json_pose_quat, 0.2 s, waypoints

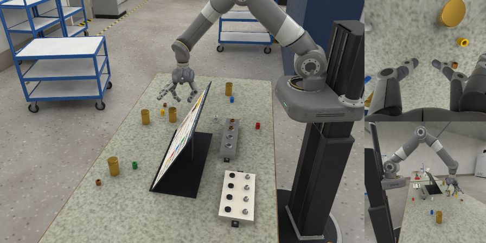R 569 -249 78, -1 0 -100, 98 -18 -1, 32, tips 0 -29 176, 30 125 157, 0 27 178, -30 125 157. Base. Camera 616 1199 854, -2 -84 -54, -100 4 -2
{"arm": {"position": [0.569, -0.249, 0.078], "rotation": [0.004, -0.769, -0.639, 0.004], "gripper": 0.032, "thumb": [0.000, -0.029, 0.176], "index": [0.030, 0.125, 0.157], "middle": [0.000, 0.027, 0.178], "ring": [-0.030, 0.125, 0.157]}, "base": [0.000, 0.000, 0.000]}

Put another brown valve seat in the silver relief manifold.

{"arm": {"position": [0.613, -0.272, 0.073], "rotation": [-0.001, -0.754, -0.657, 0.000], "thumb": [0.000, -0.029, 0.175], "ring": [-0.030, 0.124, 0.158]}, "base": [0.000, 0.000, -0.001]}
